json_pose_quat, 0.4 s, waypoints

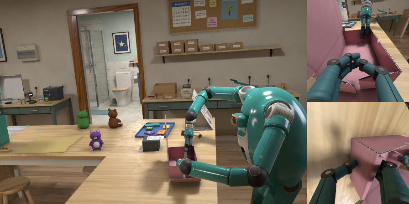R 446 -111 43, 20 53 -82, -16 85 51, 9, tips 0 -8 141, 12 19 146, -12 17 147. L 472 103 73, 3 -95 -32, -99 2 -14, 0, tips 0 -1 142, 12 -2 145, -12 -3 145. Base. Camera 524 1587 732, 6 -98 -21, -100 -4 -8
{"right": {"position": [0.446, -0.111, 0.043], "rotation": [0.121, -0.050, 0.953, 0.273], "gripper": 0.009, "thumb": [0.000, -0.008, 0.141], "index": [0.012, 0.019, 0.146], "middle": [-0.012, 0.017, 0.147]}, "left": {"position": [0.472, 0.103, 0.073], "rotation": [0.375, 0.538, -0.608, 0.448], "gripper": 0.000, "thumb": [0.000, -0.001, 0.142], "index": [0.012, -0.002, 0.145], "middle": [-0.012, -0.003, 0.145]}, "base": [0.000, 0.000, 0.000]}

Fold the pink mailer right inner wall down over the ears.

{"right": {"position": [0.447, -0.108, 0.042], "rotation": [0.127, -0.032, 0.980, 0.151], "gripper": 0.000, "thumb": [0.000, 0.006, 0.135], "index": [0.012, -0.002, 0.136], "middle": [-0.012, -0.007, 0.135]}, "left": {"position": [0.471, 0.103, 0.066], "rotation": [0.378, 0.537, -0.605, 0.451], "thumb": [0.000, -0.022, 0.127], "index": [0.012, 0.015, 0.135], "middle": [-0.012, 0.016, 0.135]}}
